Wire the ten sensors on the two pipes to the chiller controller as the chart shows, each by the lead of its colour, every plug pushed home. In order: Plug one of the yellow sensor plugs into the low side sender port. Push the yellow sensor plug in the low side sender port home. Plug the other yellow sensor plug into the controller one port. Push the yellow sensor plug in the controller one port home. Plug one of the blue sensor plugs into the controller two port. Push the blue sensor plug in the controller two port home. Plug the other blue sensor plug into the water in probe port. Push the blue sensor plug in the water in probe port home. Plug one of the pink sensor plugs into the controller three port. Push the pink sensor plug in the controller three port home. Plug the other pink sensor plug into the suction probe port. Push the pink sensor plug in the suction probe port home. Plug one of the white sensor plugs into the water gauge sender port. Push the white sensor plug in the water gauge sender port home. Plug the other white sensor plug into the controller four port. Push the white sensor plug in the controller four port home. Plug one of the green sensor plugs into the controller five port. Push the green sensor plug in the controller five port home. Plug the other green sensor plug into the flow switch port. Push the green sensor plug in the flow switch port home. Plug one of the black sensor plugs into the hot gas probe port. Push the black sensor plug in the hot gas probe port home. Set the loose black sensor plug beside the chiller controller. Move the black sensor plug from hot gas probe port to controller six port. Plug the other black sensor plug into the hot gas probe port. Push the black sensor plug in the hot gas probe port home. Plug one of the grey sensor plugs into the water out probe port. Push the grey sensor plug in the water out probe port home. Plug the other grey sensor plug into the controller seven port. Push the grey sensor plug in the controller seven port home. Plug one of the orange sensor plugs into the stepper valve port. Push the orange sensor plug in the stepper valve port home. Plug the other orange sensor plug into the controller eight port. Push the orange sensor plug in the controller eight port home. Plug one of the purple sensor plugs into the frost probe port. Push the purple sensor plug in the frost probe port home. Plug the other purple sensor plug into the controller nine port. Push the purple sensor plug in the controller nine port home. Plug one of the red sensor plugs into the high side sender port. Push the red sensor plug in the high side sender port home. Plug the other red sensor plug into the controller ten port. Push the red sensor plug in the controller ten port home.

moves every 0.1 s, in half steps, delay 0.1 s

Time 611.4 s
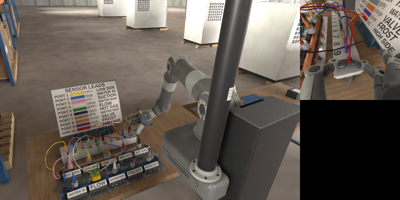C527 R471709541422559480476501597006t500482658i530594676m500512660r470595676e536585503

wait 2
Rt500509495m500486492
Rt500499500m500499500
Rt500498500m500501500
Rt500497500m500503500
Rt500496500m500505500
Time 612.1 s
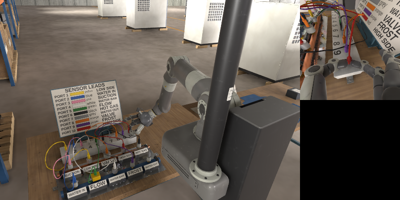C527 R471710541422560480476501597007t500482658i530594676m500512661r470595676e536585503

Rt500496500i500509496m500507500r500508496
Rt500498500i500516491r500517491
Ri500517491r500517491
Ri500516490r500516490
Ri500513491r500514489
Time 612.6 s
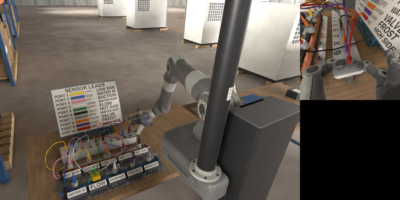C527 R471710541422560480476501597018t500478658i530607669m500519660r470609669e536585503

Rt500501500i500512491r500511491
hold
Ri500505496r500504497
R498498498
R493496497r500501499
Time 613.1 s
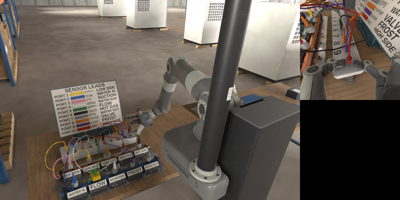C527 R471710541422560480476501597017t500479658i530624658m500519660r470624657e536585503

R491494495
R491492495
R493494497r500503497
R496496499
hold
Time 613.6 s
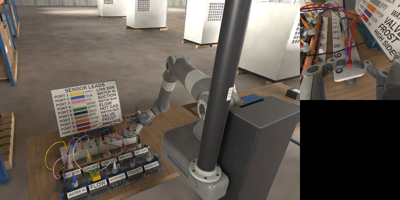C527 R469708540422560480476501597017t500479658i530624657m500519660r470622660e535583503

hold
hold
Rr500503497
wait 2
Rt500505500m500495500r500502498
hold
Rm500495500
Rt500499500m500499499
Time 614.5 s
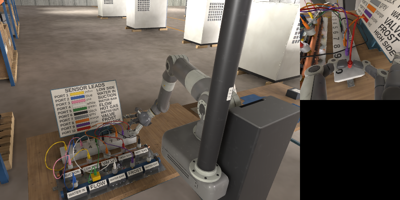C527 R469708540422560480476501597011t500482658i530624657m500516661r470622660e535583503

Rt500504497i500499501m500489494r500501499
Rt500511493i500495504m500480487r500498502
Rt500516490i500492507m500475483r500494505
Ri500492506r500492506
R500500500i500492506m500476485r500492506
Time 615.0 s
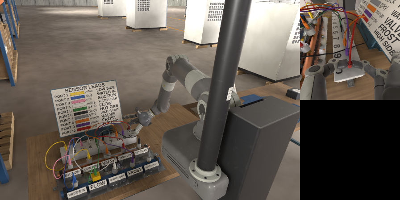C527 R469708540422560480476501597007t500483656i530619662m500514659r470618663e535583503

R502504500i500492506m500475485r500493505
R502510500i500492505r500493504
R502516500t500514493i500492505r500494504
R502520500i500493504r500495503e492518499
R502520500i500492504r500494503
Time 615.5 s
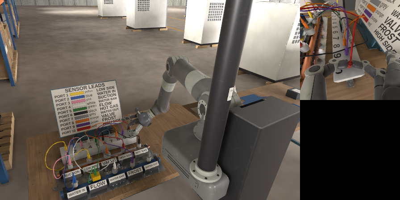C527 R469709540422559480476501597007t500484656i530606671m500514659r470606671e534585503

R502518498i500493504r500496502
Ri500494503r500496502
Rt500514493i500494503r500496502
hold
hold
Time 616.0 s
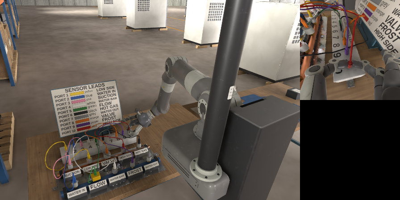C527 R468710540422559480476501597007t500484656i530597675m500514659r470600674e534585503

R502508500r500497501
R502502500
R502498500
R502498500i500499500m500475484r500498501
R502496500
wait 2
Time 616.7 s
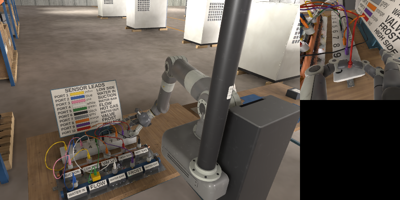C527 R469709540422560480476501597007t500484656i530594676m500514659r470595676e534584503

Rt500508496m500486493
Rt500500499m500499500
Rt500498500m500501500
Rt500497499m500502499r500501500
Rt500497499m500503499
